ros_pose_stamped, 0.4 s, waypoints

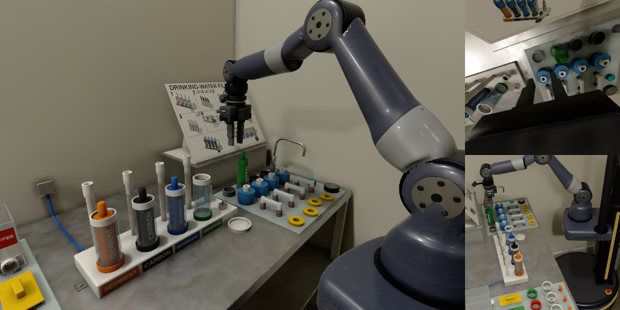R 632 61 199, -1 0 -100, 29 -96 0, 34. Base. Camera -82 498 418, 82 -49 -31, -51 -86 1
pose: {position: {x: 0.6317, y: 0.0614, z: 0.1991}, orientation: {x: -0.989, y: -0.149, z: 0.003, w: 0.002}}
gripper: {position: 0.0336}
base: {forward: 0.0000, left: 0.0000, turn_left: 0.000}

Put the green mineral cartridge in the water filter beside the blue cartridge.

pose: {position: {x: 0.6610, y: 0.0101, z: 0.1737}, orientation: {x: -0.989, y: -0.149, z: 0.001, w: 0.000}}
